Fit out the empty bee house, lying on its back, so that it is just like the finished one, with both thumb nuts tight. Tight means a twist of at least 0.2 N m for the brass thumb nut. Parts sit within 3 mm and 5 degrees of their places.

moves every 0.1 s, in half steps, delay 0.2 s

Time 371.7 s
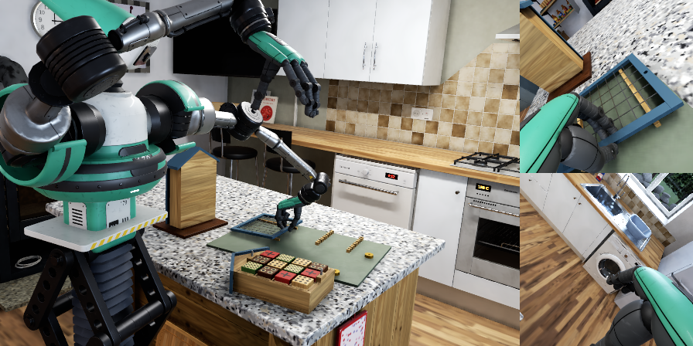C513 R513519473499600500589500455096t515488623i521606624m504606625r487607622l472604602e438500424 L530639652489599507586513451008t515465624i525443626m507442626r490460562l479460556e491544624

L510430469500522500500
L522428446500530500500t503483494r500499497l500499498
L531438422502534501500
L536454404502536501500
L534472394502536501500r499499499l500499499
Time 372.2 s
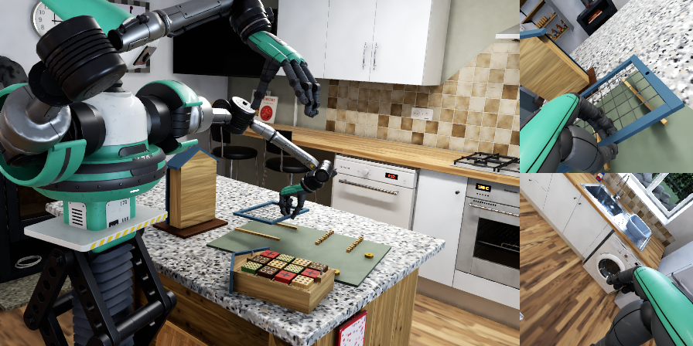C513 R513518473499600500589500455096t515488623i521606624m504606625r487607622l472604602e438500424 L533623644489599509575514436008t515466624i524443626m507442626r490459558l479459553e484540630

L530482392500536500500
L524490392499536502500
L516494390499536502500r500498499l500500499e538494472
L510498389500536500500
L505498389500536500500
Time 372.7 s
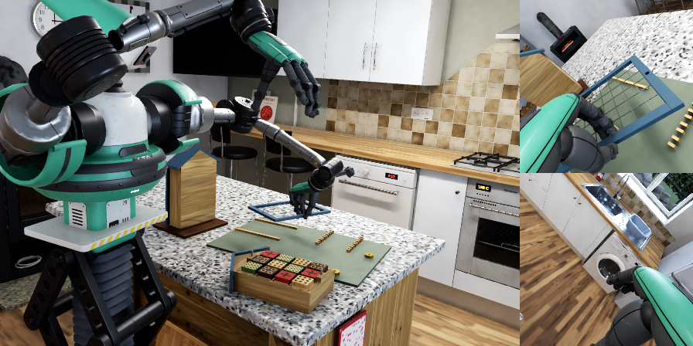C513 R513519473499600500589500455096t515488623i521606624m504606625r487607622l472604602e438500424 L541617617492599513550515415008t515466624i524443626m507442626r490458556l478458551e491540624

L496500389500534500500
L490498388500534500500
L482500391499536502500e535498459
L475500392499536502500e535498455
L468498393500536500500e534500452
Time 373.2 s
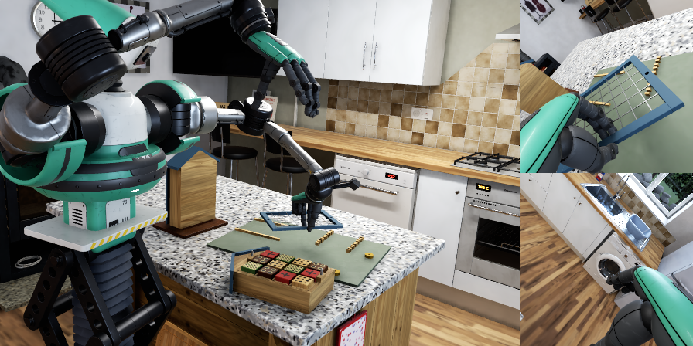C513 R513519473499600500589500455096t515488623i521606624m504606625r487607622l472604602e438500424 L541617587497599515520515403008t515466624i524443626m507442626r490457556l478458551e501540614

L462498395500536500500e535500446
L456500398500536500500e533500445
L451498400499534502500e533494436
L445498404499534502500e533482427
L441500407500536500500t504483494m498511494e532474416
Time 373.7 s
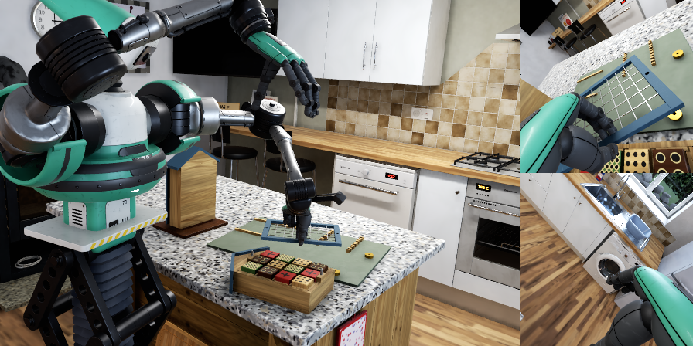C513 R513519473499600500589500455096t515488623i521606624m504606625r487607622l472604602e438500424 L532617559503599515487515402008t515466624i524443626m507442626r490457556l478458551e511539599

L437504414500534500500e526486415
L440508422500532500500e520490418
L452520443499526502500e512494426
L470528465499518502500i498512495m500509496e506500443
L486520484499510502500
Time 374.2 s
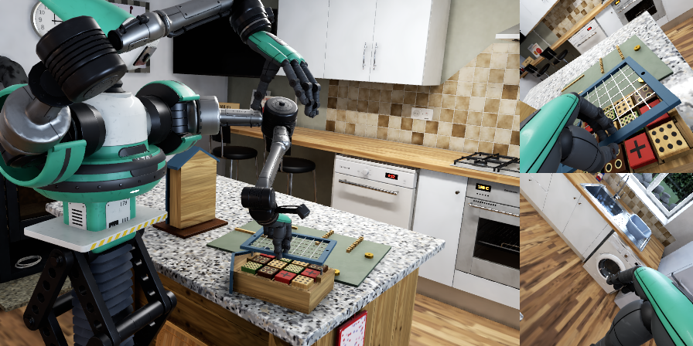C513 R513519473499600500589500455096t515488623i521606624m504606625r487607622l472604602e438500424 L517618536507599514457515411008t516466624i524443626m506443625r490457556l478458551e517536577

hold
hold
hold
L501504503503500499500
L501512503504498500500
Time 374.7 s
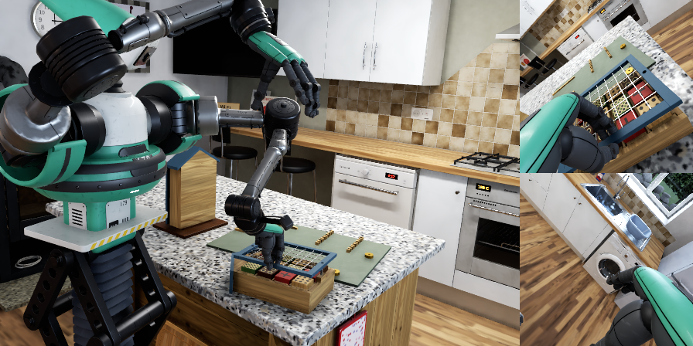C513 R513519473499600500589500455096t515488623i521606624m504606625r487607622l472604602e438500424 L514622533507599513452514414008t516466624i525443626m507443626r490457556l478458551e517536574

L501516503
L500514500
L500512500
L500512500
L500512500
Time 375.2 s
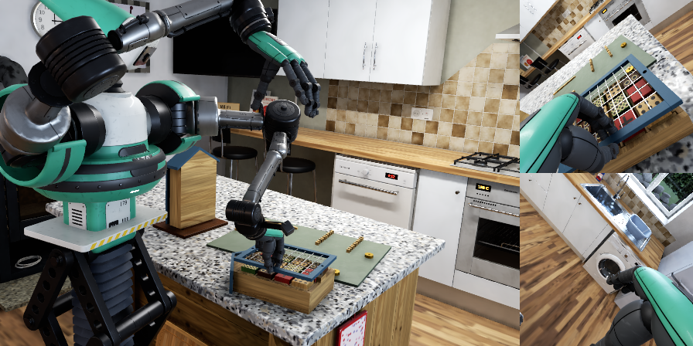C513 R513519473499600500589500455096t515488623i521606624m504606625r487607622l472604602e438500424 L514625534507599515452516413008t516466624i525443626m507443626r490457556l478458551e517538572

L500510500
hold
hold
hold
Lt501491497i499506498m499505497
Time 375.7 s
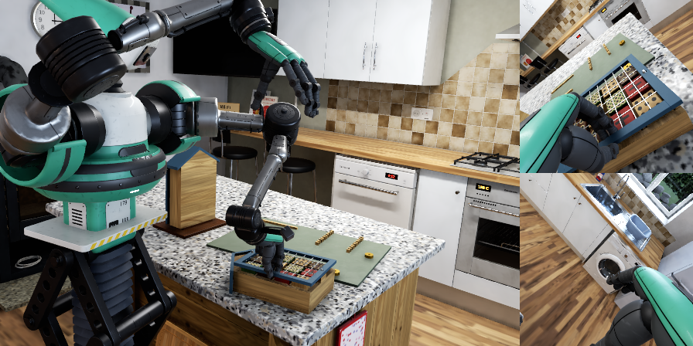C513 R513519473499600500589500455096t515488623i521606624m504606625r487607622l472604602e438500424 L514628534507599515453516413008t516466624i525443626m507443626r490457556l478458551e517539572

L498498499t500499500i500501500m500501500
L498496499t500501500i500499500m500499500
L502490501t500501500i499498500m500498500
L508472506498490499500t500502500i499498500m500498500
L519454516496480498500t500502500i500497500m500497500
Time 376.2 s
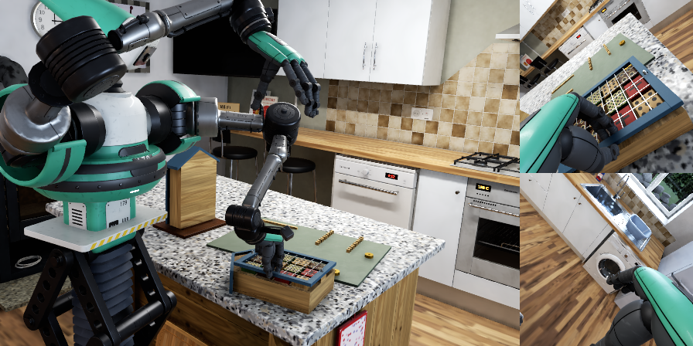C513 R513519473499600500589500455096t515488623i521606624m504606625r487607622l472604602e438500424 L514627534507599515453516413012t515468624i525442626m507441626r490457556l478458551e517539572

L538458532496470500500t500508499i500490499m500491499r500502504l500501503
L553472546496464500500t500513500i500486499m500487499r500501503
L561486552496462500500t500515500i499484499m500485500r500502507l501502506
L563494553494462499500t500509500r500500504l501501504
L564498551495460497500t500503500r500500504l500500503
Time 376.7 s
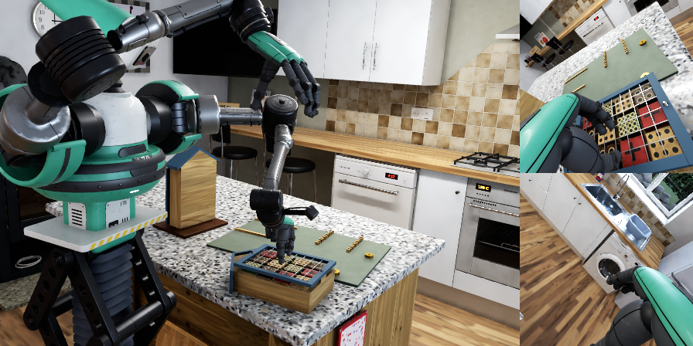C513 R513519473499600500589500455096t515488623i521606624m504606625r487607622l472604602e438500424 L525618543503599512478513403039t515481624i524427625m507427625r490459560l478460554e515534585

L564500551496460498500i500499500r500500502l500500502
L561500552496462498500r500500502
L561500552495462497500
L563504553494460499500r500501501l501500501
L563508553494460499500r500501501
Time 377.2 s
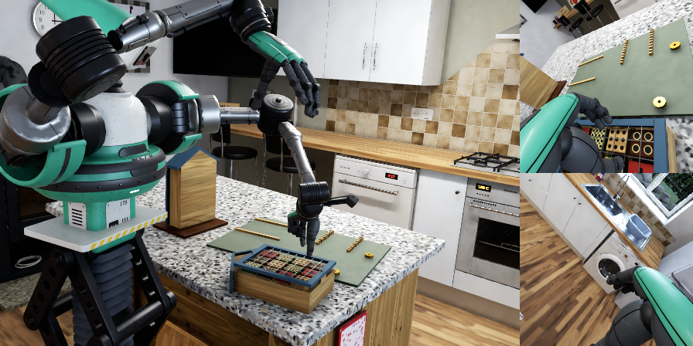C513 R513519473499600500589500455096t515488623i521606624m504606625r487607622l472604602e438500424 L541618556501600508514508401047t515484624i524422625m507422626r490459565l478461558e513535594

L561514552495462497500r500501501
L559522549495462497500
L554534544496462498500
L546546538496462498500
L532554527496466498500
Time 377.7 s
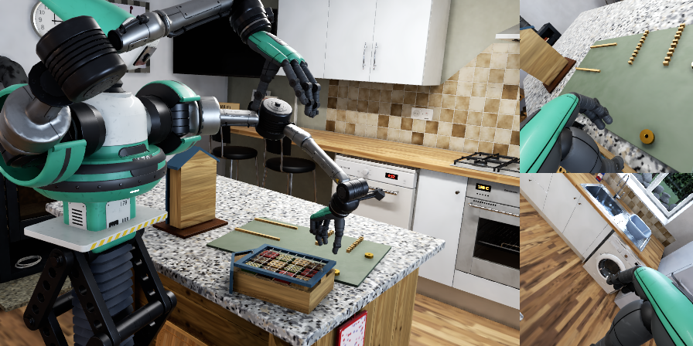C513 R513519473500600500589500455096t515488623i521606624m504606625r487607622l472604602e438500424 L557624569499600503548503412047t515484624i524422625m507422626r490460566l479460559e513540594

L517552515496474498500
L506532505496486498500
L502510501
hold
L497498501501500498500
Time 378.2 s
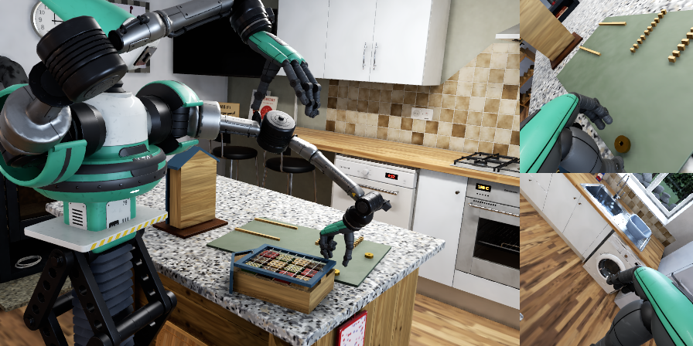C513 R513519473499600500589500455096t515488623i521606624m504606625r487607622l472604602e438500424 L562634573500600500564500424047t515484624i524422625m507422626r490460566l479460559e514546588

hold
L500500500
L503502499t500497500i500502500m499503500
L500518500t500495500i500505500m499505500
L497534501m500505500
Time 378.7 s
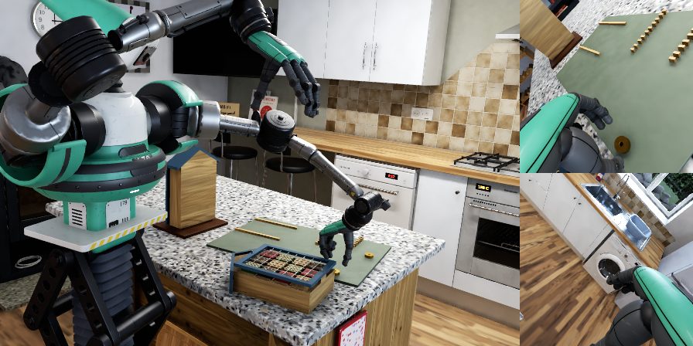C513 R513519473499600500589500455096t515488623i521606624m504606625r487607622l472604602e438500424 L562634573500600501564500424046t515484624i524423625m507423626r490460566l479460559e514546588

L497540501t500496500i500504500m500504500
L500536500i500501500m500502499
L500530500t500492499i500503500m500504499r500500499l500500499
L501522498t499500500i500499500m500501500r500500501l500500501
L500512500t500494499i500503500m500503500r500500499l500500499
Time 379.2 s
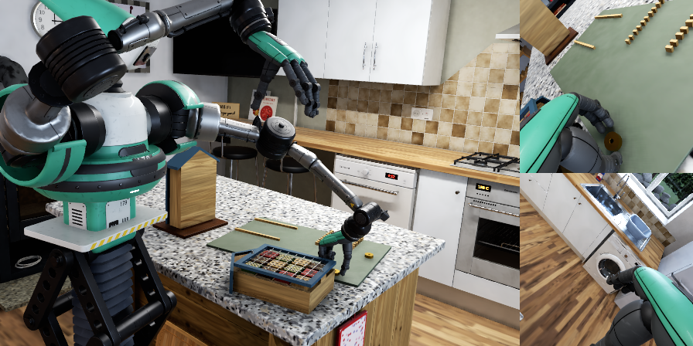C513 R513519473499600500589500455096t515488623i521606624m504606625r487607622l472604602e438500424 L561643573500600501564500424033t515477624i524428625m506430625r490460566l479460559e514552585

Lt500503501i500501501m500499501r500500501l500500501
L500508500m500498501
hold
Lt500499500i500503500m500502500
L500506500t500496500i500506500m500505500
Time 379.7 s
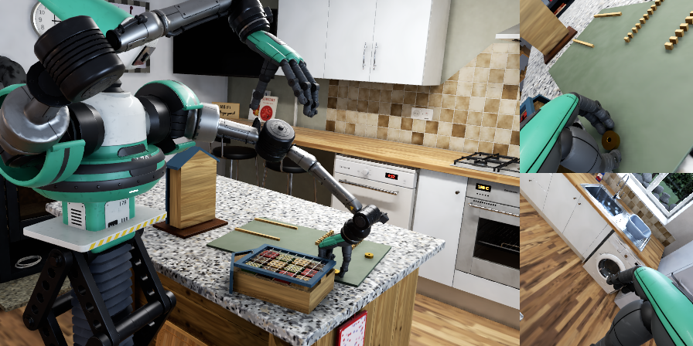C513 R513518473500600500589500455096t515488623i521606624m504606625r487607622l472604602e438500424 L561644573500600501565501424031t515476624i524429626m506430625r490460566l479461560e514552584

L500504500
Lt500495500i500507499m500505500
L503504499t500496500i500508499m500505500
Lt500501500i500507499m501500500e503494495
L501498498500498500500t500498499i499501499m500502499
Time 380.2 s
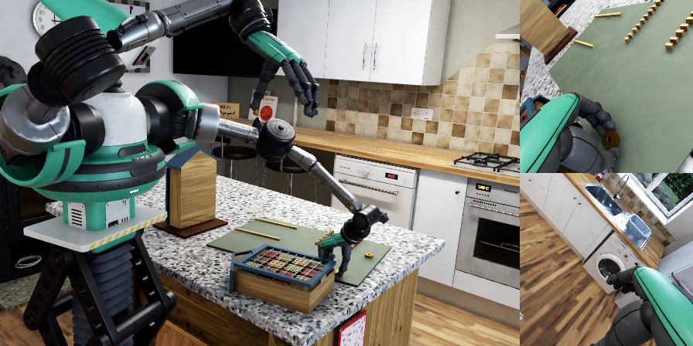C513 R513519473500600500589500455096t515488623i521606624m504606625r487607622l472604602e438500424 L561644573500600501564501424021t515472625i524435626m506436626r490460566l479461560e514552584

L499478497500492500500t501491498i499503499m500504499r500500498l500500498
L496452500500484500500t502483495i499505498m499507497r500500497
L488432501500474500500t501482495i499507498m499508497r500500497l501500497
L477426498499466502500i499508498m500509497r500500497
L465430494499464502500r500500497l501499498
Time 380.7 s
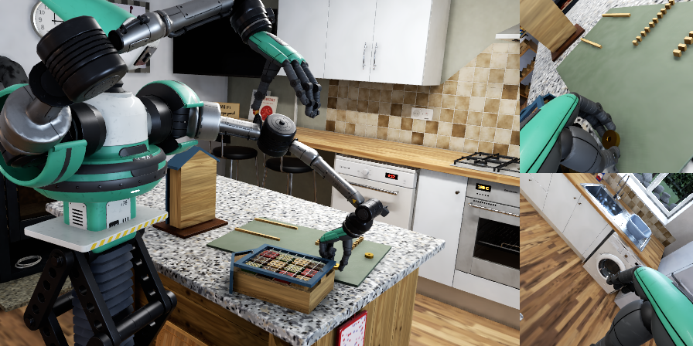C513 R514519473499600500589500455096t515488623i521606624m504606625r487607622l472604602e438500424 L561635573500600501573500431019t516470624i524436625m506436625r490460564l479461558e514547588

L453440492500464500500i498509498r500500497l501500498
L442452492500464500500m499509496r500500497l500500498
L434462490499462502500
L427474489499462502500r500499497l500500498
L424482487499462502500
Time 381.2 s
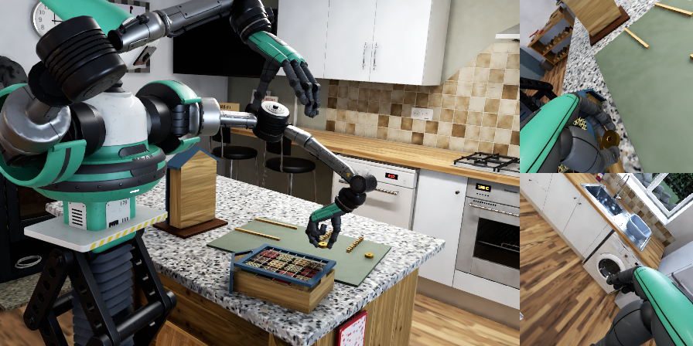C513 R513519473499600500589500455096t515488623i521606624m504606625r487607622l472604602e438500424 L548620571500600501591500459019t515470624i524436626m506437625r490460560l479460554e509540602

L422490486499464502500i499508497m500508497l500499498
L421494488499464502500
L421498488499462502500r499499499
L422500486497462501500
L422502486497462501500r500499499l500499499
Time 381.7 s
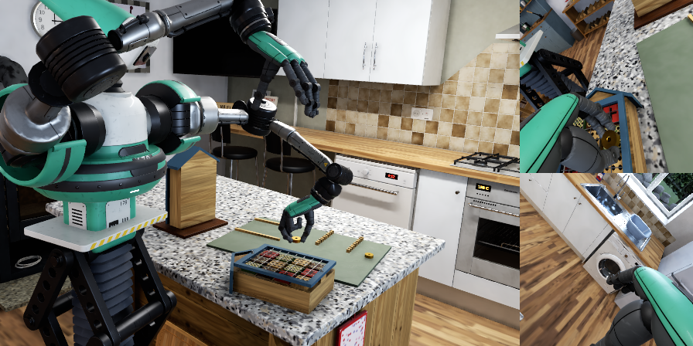C513 R513519473499600500589500455096t515488623i521606624m504606625r487607622l472604602e438500424 L527618568500600501600500491019t515470624i524436625m506437625r490459557l478459552e500539616

L421502488499464502500
L421502488499464502500
L426504488499464502500r499499499
L438512490499468502500
L456520494500476500500
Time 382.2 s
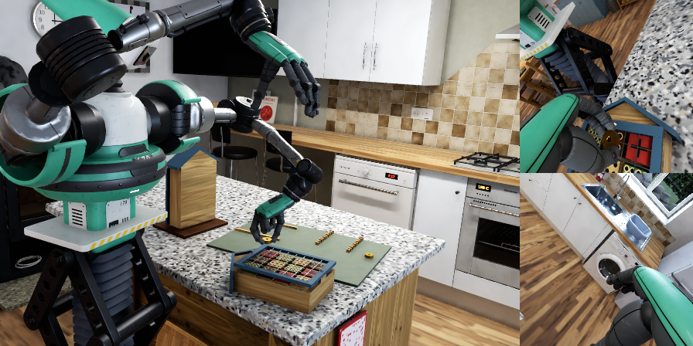C513 R513519473499600500589500455096t515488623i521606624m504606625r487607622l472604602e438500424 L507618564500600501597500525019t515470624i524436625m506437625r490458556l478458551e487540628

L477516498500486500500
L492506498
hold
hold
L500506500
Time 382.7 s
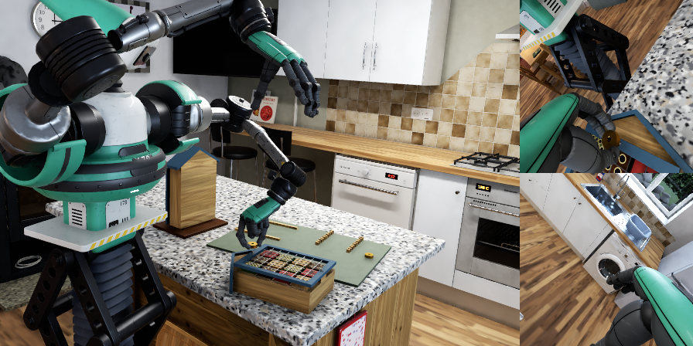C513 R513519473499600500589500455096t515488623i521606624m504606625r487607622l472604602e438500424 L501621563500600501593500536019t515470624i524436625m506437625r490457556l478458551e483540630

L499512502
L499512502
L502510501
L503508499
L500508500498504499500
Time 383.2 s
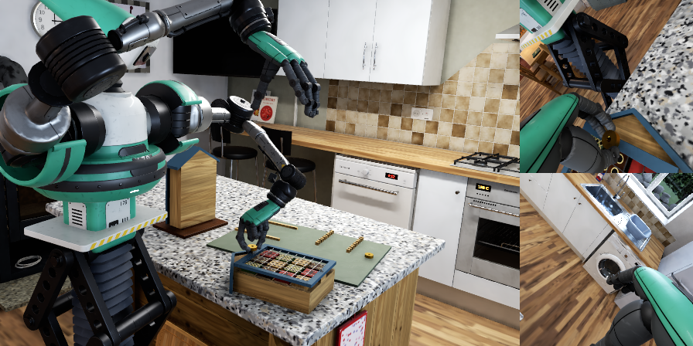C513 R513519473499600500589500455096t515488623i521606624m504606625r487607622l472604602e438500424 L501624564500600501593500536019t515470624i524436625m506437625r490457556l478458551e484540630

L500504500498516499500
L500502500500534500500
L500502500502560501500
L500502500502582501500e553500459
L500502500500594500500t499484495
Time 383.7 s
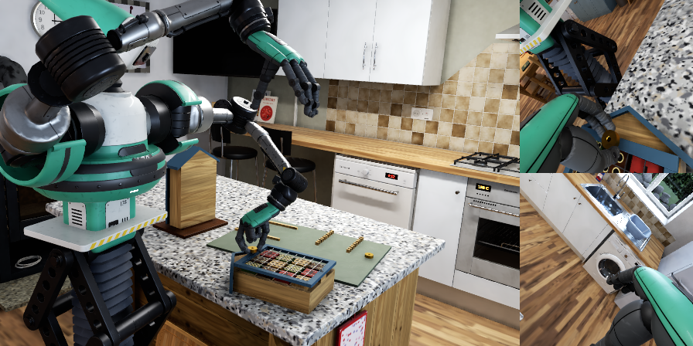C513 R513518473500600500589500455096t515488623i521606624m504606625r487607622l472604602e438500424 L501624564500600500599500512019t516470624i524436625m506437625r490457556l478458551e489541626

L500502500501596498500
L500502500501596498500e542500456
L500502500502596501500
L500502500502596501500
L500502500501596498500
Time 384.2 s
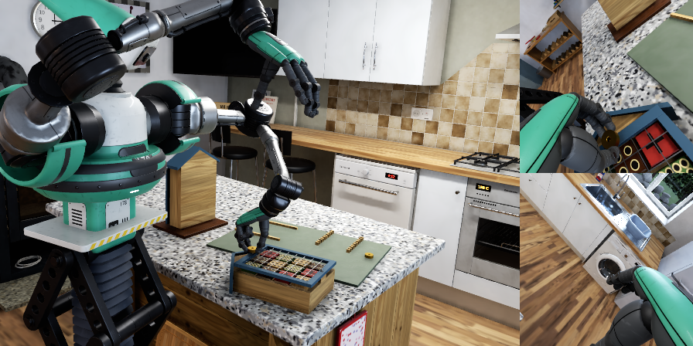C513 R513518473500600500589500455096t515488623i521606624m504606625r487607622l472604602e438500424 L501625564500600500574500432019t515470624i524437625m506437625r490457556l478458551e500541615

L499502502501598498500e515498478
L497502501500590500500
L498500499502558501500
hold
L500502500
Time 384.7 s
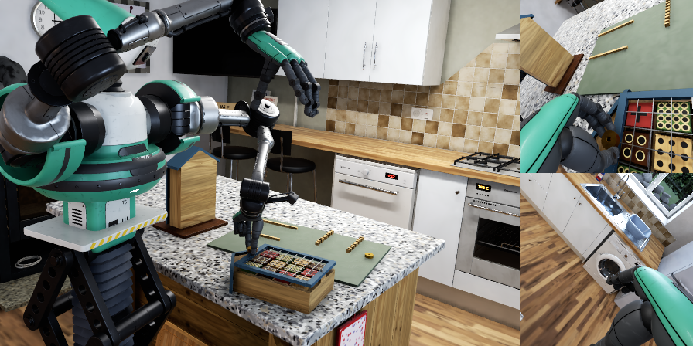C513 R513519473499600500589500455096t515488623i521606624m504606625r487607622l472604602e438500424 L501625563500600500506500400019t515470624i524437625m506437625r490457556l478458551e503540611

hold
Lt500487497i499505499m500506498
L499500502t500496499i500502499m500502499
Lt500501500i500499500m500499500
L500498500t500501500i500499500m500499500
L500494500t500501500i500498500m500498500
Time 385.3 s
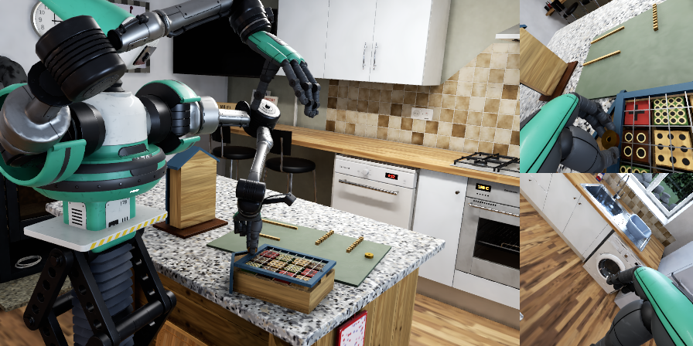C513 R513519473499600500589500455096t515488623i521606624m504606625r487607622l472604602e438500424 L501624564500600501505501400020t515471624i524436625m506437625r490457556l478458551e503541611

L500484500498500499500t500502500i500498500m500497500
L500478500t500503500i500497500m500497500
L500484500498500499500i500498500m500497500r500500501l500500501
Li500498500r500500503l501502503
L500498500r501503505l500501503
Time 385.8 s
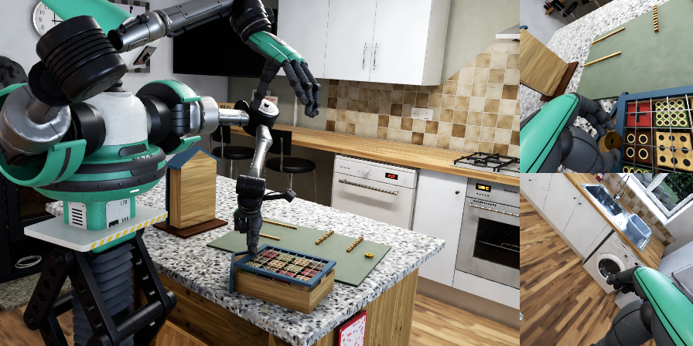C513 R513519473499600500589500455096t515488623i521606624m504606625r487607622l472604602e438500424 L501621563500600500505500400027t515475624i524433625m506433625r490457556l478458551e502540613

Lr500502506l501502505
L500500500500494500500t500496500i500502500m501502500r500501507l501501506
L500500500500458500500t500495500i500504500m501505500
L500500500500420500500t500495500r500500503
L502500501499400502500t500495500i500504500m500505500l500500501e490498511
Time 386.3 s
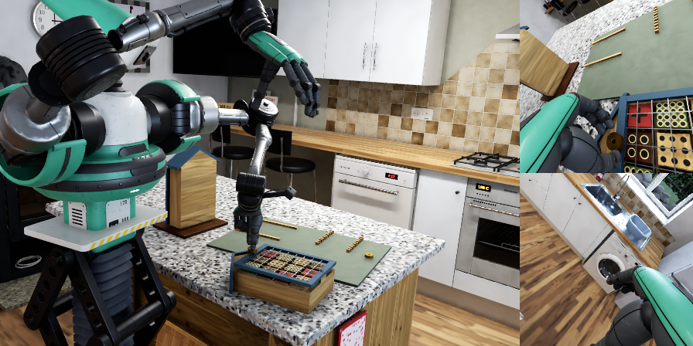C513 R513519473499600500589500455096t515488623i521606624m504606625r487607622l472604602e438500424 L501621563500600500510499400026t515474624i524433625m506432625r490460564l479461558e502540613

L502500501499398502500i500504500
L500498500499398502500t501492498i499503499m499504499r500500499l500500499
L499500502499398502500t500499500i500501500m500501500r500499500l501500500
L499500502497398501500t501495499i500502500m500502499r500500499
L500500500498398499500t501489497i499505499m500505498r500500498l500500498
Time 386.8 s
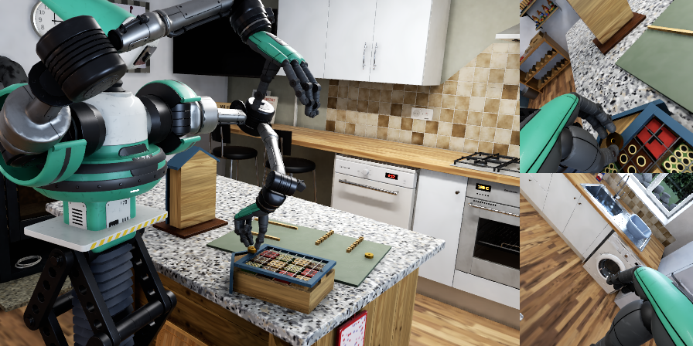C513 R513519473499600500589500455096t515488623i521606624m504606625r487607622l472604602e438500424 L501621563500600500584500446011t515465624i523439624m506439625r490460566l479461559e497540619

L500500500500398500500t500501500i500499500m500501500r500500501l499500500
L499502502499406502500t499506502i500498501m500497502r500500501l500500501
L499508502497452501500m500496502
L500512500498506499500t500504501
L501512498501558498500
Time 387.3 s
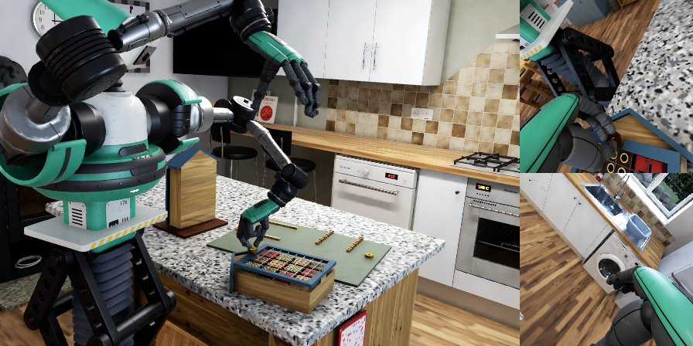C513 R513519473499600500589500455096t515488623i521606624m504606625r487607622l472604602e438500424 L501622564500600500595500531011t515465624i523438625m506440625r490460566l479461559e484540630

L501510498501596498500e563502453
L502510501501614498500t499501500m501496502e568496442
L502510501503618499500t498501500m501495503e561496443
L502508501503616499500t497502500i500501500m501494503
L502508501503616499500m500494504
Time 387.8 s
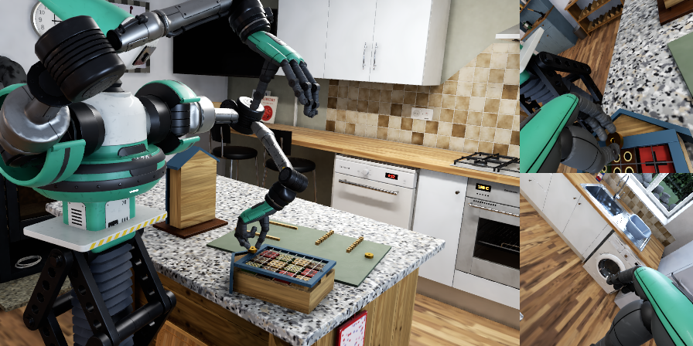C513 R513519473499600500589500455096t515488623i521606624m504606625r487607622l472604602e438500424 L501622563500600499594499465012t517467624i523438626m506441623r490460566l479461560e497539619

L502508501501618498500m500493504
L502506501501612498500
L503500499503586499500t499500500i500502499m501492505
L503494499502548501500t500499500m501491505
L502494501500486500500t501499500e501492498
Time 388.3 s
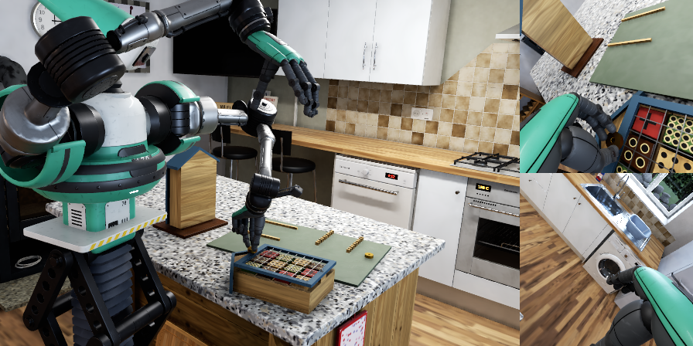C513 R513518473500600500589500455096t515488623i521606624m504606625r487607622l472604602e438500424 L501622563501600499522499402014t514469624i524438626m506442623r490460566l479461560e502540613

L501498503500430500500i500499500m501493503
L502500501500404500500m500498500
L502500501501398503500m499504498
L502498501499398502500m499505497
L499500502499398502500m500504498
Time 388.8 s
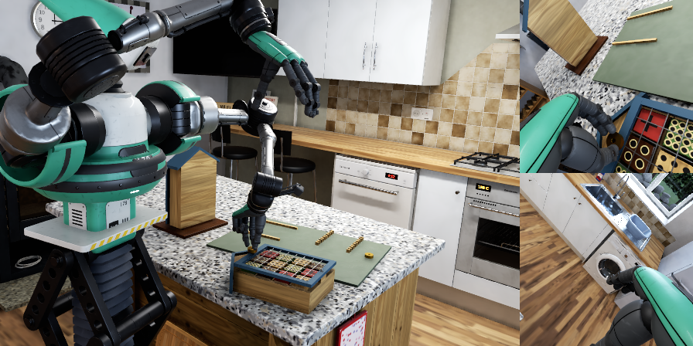C513 R513519473499600500589500455096t515488623i521606624m504606625r487607622l472604602e438500424 L501621563500600500559499419017t515468624i524439625m507433628r490460566l479461560e500540615

L499500502499398502500
L499500502500398500500
L499500502500400500500
L499500502497408501500
L499508502
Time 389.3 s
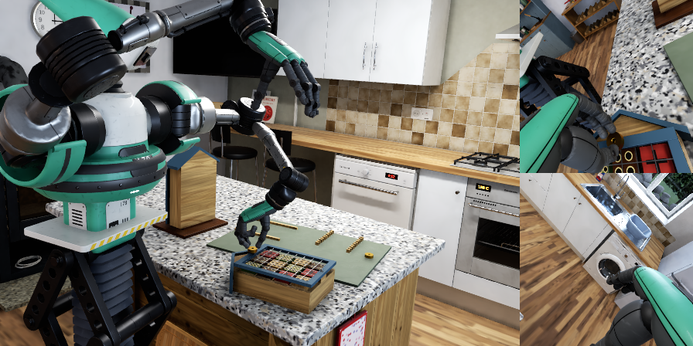C513 R513519473499600500589500455096t515488623i521606624m504606625r487607622l472604602e438500424 L501621564500600500600500500015t515468624i524439625m507438625r490460566l479461560e488540627

L500514500500504500500
L501512498501560498500
L503510499501596498500m500498501e567496450
L503510499501614498500t499495499i500502500m500499501r500500499l500500499
L503508499501618498500t499491497i499504499m500501500r500500497l500500497
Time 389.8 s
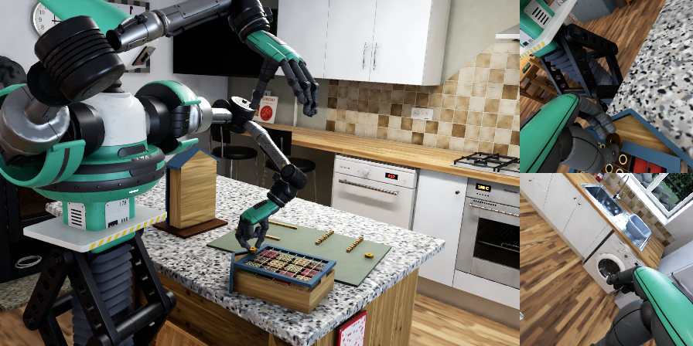C513 R513518473500600500589500455096t515488623i521606624m504606625r487607622l472604602e438500424 L501622564500600499600500506014t516468624i524439625m506440623r490460566l479461560e491540625

L502508501503618499500t500488496i499506498m500503500l501500497
L502508501503616499500t500491497i499505498r500500497
L502508501501616498500t500492498r500500497l501499498e529500463
L502506501501612498500t500493498l500500498e519498474
L502500501503586499500t500494498i500503499m500500501r500500497l500500498
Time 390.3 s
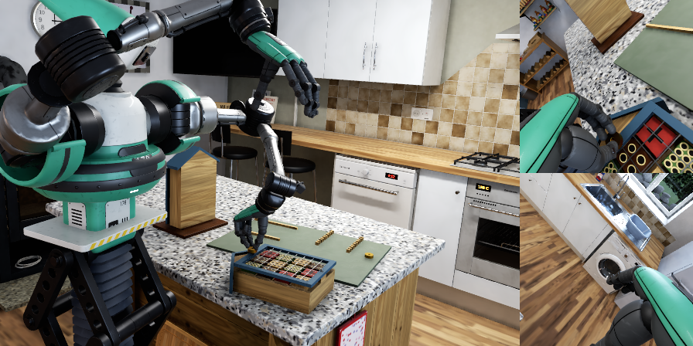C513 R513519473499600500589500455096t515488623i521606624m504606625r487607622l472604602e438500424 L501622563500600499556499417008t516464623i523440625m506442623r490460562l479461557e501540614

L502492501502548501500t500495499m500499501l500500498
L502492501500486500500t500497499i500502500m500498501r500499497l500499498
L500494500500430500500t500499500l500499498
L500498500500402500500t499508502i500497501m500497502r500500506l500501505
L500500500499398502500e483496521
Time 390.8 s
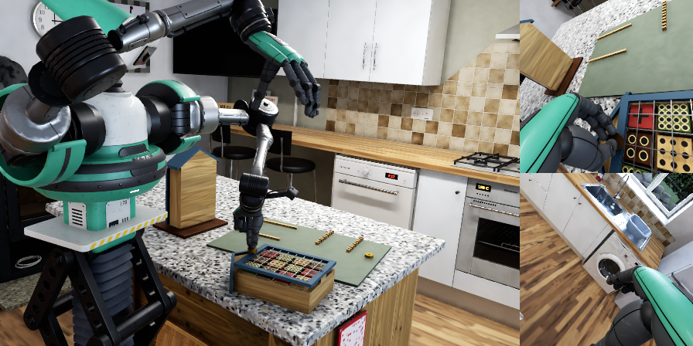C513 R513519473499600500589500455096t515488623i521606624m504606625r487607622l472604602e438500424 L501621563501600499525499403004t516460622i523442624m506441624r490459558l479460553e502540613

L500500500499398502500
L502498501499398502500r500500502
L499500502499398502500r500500502l500500501
L499500502499398502500
L499500502497398501500
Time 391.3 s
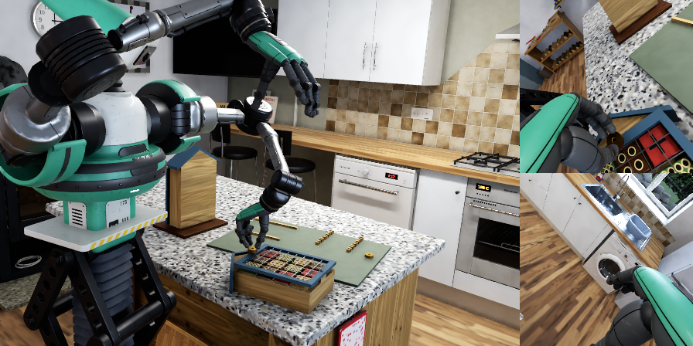C513 R513519473499600500589500455096t515488623i521606624m504606625r487607622l472604602e438500424 L501621563500600500593500463014t515468624i523439625m506439626r490460565l478461558e494540621

L499502502498408499500
L499508502500452500500
L500514500500504500500
L500512500500558500500
L502510501501596498500
